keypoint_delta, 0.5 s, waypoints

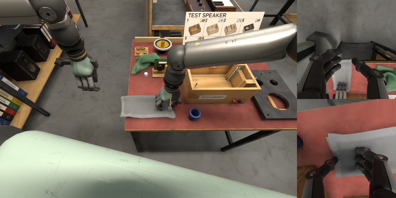R 95 581 326, 0 100 0, -100 0 4, 43, tips 0 -31 145, 23 29 147, 0 29 147, -23 29 147. L -239 444 358, -1 100 0, 6 0 100, 26, tips 0 23 145, 23 -21 147, 0 -21 147, -23 -21 147. Base. Camera 1404, 0 85 53, 100 0 0

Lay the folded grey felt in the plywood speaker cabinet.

R500503500491501501511501500t500505500i500495500m500495500r500495500 L500500500500500496501500505t500500500i500500500m500499500r500500500 B500500500
